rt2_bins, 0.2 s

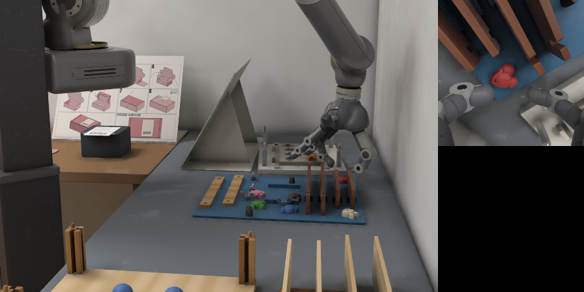R 633 -233 40, -1 7 -100, -23 97 7, 40, tips 0 -33 158, 30 124 158, 0 31 161, -30 122 159. Base. Camera -451 -1319 453, 54 81 -23, 83 -55 -1

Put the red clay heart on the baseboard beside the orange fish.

0 126 121 125 129 128 153 188 128 128 128 128 128 128 128 128 128 128 128 128 128 128 128
